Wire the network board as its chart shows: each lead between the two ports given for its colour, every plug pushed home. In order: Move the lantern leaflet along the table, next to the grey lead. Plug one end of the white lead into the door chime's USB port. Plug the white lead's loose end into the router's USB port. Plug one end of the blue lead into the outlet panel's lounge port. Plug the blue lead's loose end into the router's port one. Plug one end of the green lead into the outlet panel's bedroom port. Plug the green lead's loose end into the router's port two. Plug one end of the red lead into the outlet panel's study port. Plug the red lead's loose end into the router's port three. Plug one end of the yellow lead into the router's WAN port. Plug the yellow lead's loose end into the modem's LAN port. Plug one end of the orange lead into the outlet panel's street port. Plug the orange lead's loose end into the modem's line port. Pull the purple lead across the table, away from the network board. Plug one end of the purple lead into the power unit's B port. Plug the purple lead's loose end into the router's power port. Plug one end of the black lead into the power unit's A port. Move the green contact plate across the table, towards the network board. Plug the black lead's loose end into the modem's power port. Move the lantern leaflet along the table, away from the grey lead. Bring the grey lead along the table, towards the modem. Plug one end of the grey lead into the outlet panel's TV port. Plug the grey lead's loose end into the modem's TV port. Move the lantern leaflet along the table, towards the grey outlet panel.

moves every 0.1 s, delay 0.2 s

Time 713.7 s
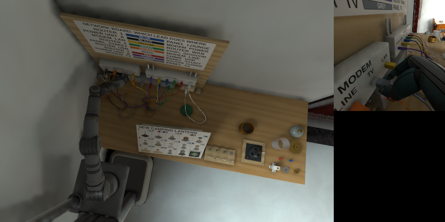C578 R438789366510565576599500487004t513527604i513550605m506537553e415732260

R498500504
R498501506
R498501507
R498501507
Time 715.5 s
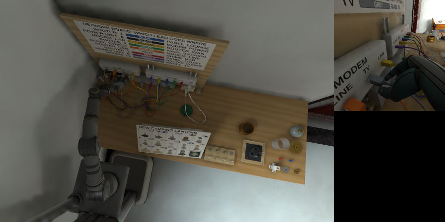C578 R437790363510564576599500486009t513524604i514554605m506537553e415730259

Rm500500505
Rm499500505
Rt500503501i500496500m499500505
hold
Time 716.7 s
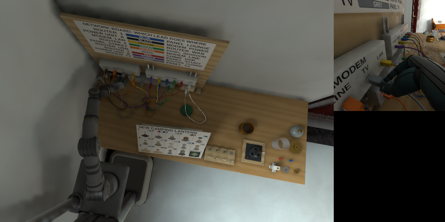C578 R437790363511565576599500486000t512530605i513549606m505537562e415730258

Rt502517493i503482492
Rm500500497
Rm500500497
hold
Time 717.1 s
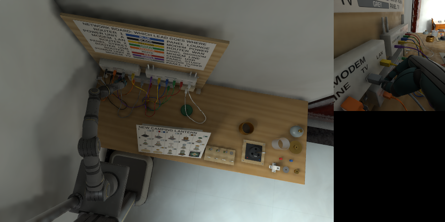C578 R437790362511565575599500486000t512536603i516541604m505537559e415730258

Rm500500497
Rt503510496
R500498503t502498503i497506502m500500506
R499498505
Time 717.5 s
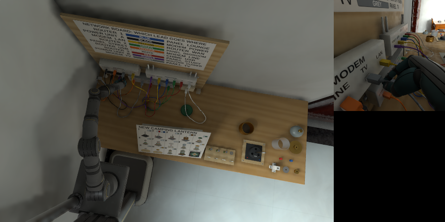C578 R437791362511565575599500486000t510537602i516541604m505537557e415730258

R499499507t503500502
R500501509t503504501
R500501510t502506499i500501500
R499501511t502508497i501493498m500500499
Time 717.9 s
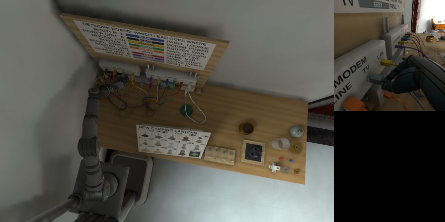C578 R437790363511565575599500486000t511535605i514546605m505537562e415730259

R499500512t503515494i503484495m500500497
R499501513t504519492i504480492
R499500511m500500497
Rm500500497
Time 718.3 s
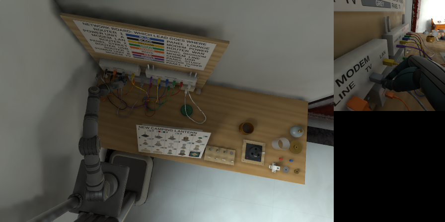C578 R436791364511565575599500485000t512538604i515545606m505537560e415732260

hold
Rm500500497
hold
Rm500500498
Rt504517493i503483492m500500498
R501500505500499500500t504509496i502489495m500499500
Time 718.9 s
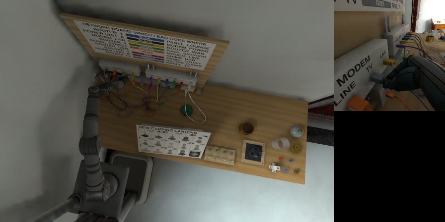C578 R436791365511565575599500485000t510539604i514545605m505537556e415733261

R501500501500500500500t503494500i500502499m500501503
R502500500t503483500i499512500m500499506
R501500499t503483500i499514500m500500504
R500497492i499515501m500500502
R499492482i499512501m500500502
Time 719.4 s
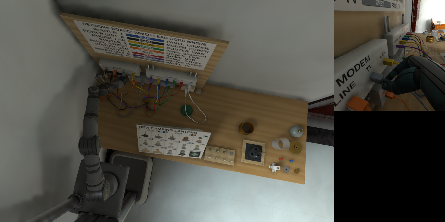C578 R436791365512565575599500485000t511536604i514546604m505537557e415732260

R495486468i500504500m500500502
R493479457i500499500
R492476452i500497500m500500501
R493477454
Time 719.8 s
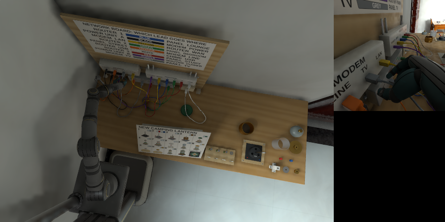C578 R436789360511565575599500485015t513521604i513561605m505537561e415727257

R495484467
hold
R499497495
hold
